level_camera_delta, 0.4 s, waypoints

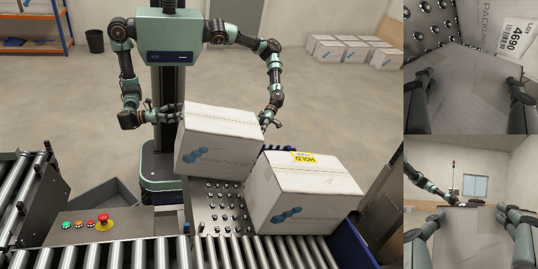R -56 667 1008, 97 -24 6, 3 -12 -99, 92, tips 0 -55 145, 12 55 147, -12 54 146. L 308 790 1005, -47 44 -77, 11 -84 -54, 126, tips 0 75 146, 12 -74 147, -12 -74 146. Camera 1613, 4 62 79, 100 -7 0

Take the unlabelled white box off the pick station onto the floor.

R502501500500500500500t500499500i500501500m500501500 L508494502507518490500t500500499m500500501
